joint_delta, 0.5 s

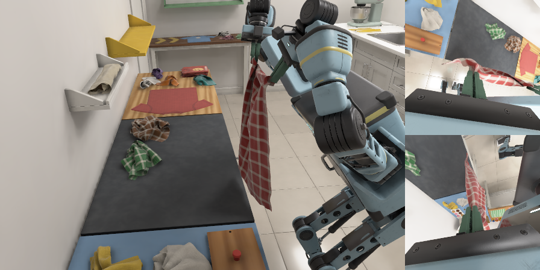R joints 168 38 -72 89 132 -100 170, 388 -128 1273, 17 46 -87, -98 14 -12, 2. L joints 163 31 -55 92 -67 115 -96, 384 140 1293, 42 -28 -86, 2 -95 32, 2. Torso joints 305. Base. Camera 646 1059 1600, -4 -88 -46, -100 7 -4

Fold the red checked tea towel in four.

R489516508554504509504498 L482517510553523489533498 B500500500
